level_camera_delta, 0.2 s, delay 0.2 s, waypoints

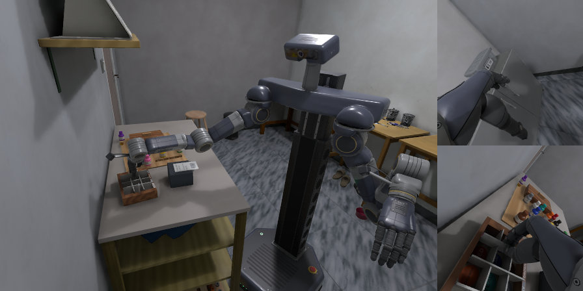R -380 616 941, -7 99 9, -41 -11 90, 0, tips 15 42 124, 25 52 126, 6 53 125, -10 43 56, -22 42 51. L 443 509 453, -12 98 -16, 58 20 79, 96, tips 15 12 123, 21 -106 124, 4 -106 125, -13 -107 122, -28 -104 102. Base. Camera 680, 1 44 90, 100 -3 0

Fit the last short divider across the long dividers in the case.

R501507501497503500500t507541474i493478488m498481488r500500500l500500500 L501500500 B500499500
